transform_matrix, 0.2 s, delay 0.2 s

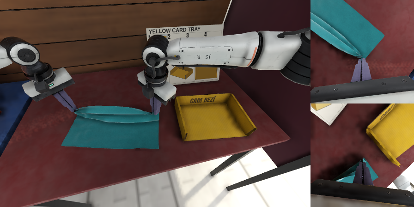R 469 -2 88, 8 0 -100, -71 -70 -6, 2. L 494 353 77, 8 -1 -100, -68 73 -6, 2. Base. Head 0 49. Camera 150 0 496, 66 0 -75, 0 -100 0
right matrix: 0.695 -0.715 0.076 0.469 -0.717 -0.697 0.005 -0.002 0.049 -0.058 -0.997 0.088; gripper: 0.002
left matrix: -0.733 -0.676 0.076 0.494 -0.679 0.735 -0.008 0.353 -0.050 -0.057 -0.997 0.077; gripper: 0.002
base: 0.000 0.000 0.000
head: -0.001 0.850

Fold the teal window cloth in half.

right matrix: 0.683 -0.708 0.182 0.421 -0.719 -0.695 -0.004 -0.003 0.129 -0.128 -0.983 0.072; gripper: 0.000
left matrix: -0.719 -0.673 0.174 0.449 -0.684 0.730 -0.002 0.355 -0.126 -0.121 -0.985 0.067
head: -0.002 0.848
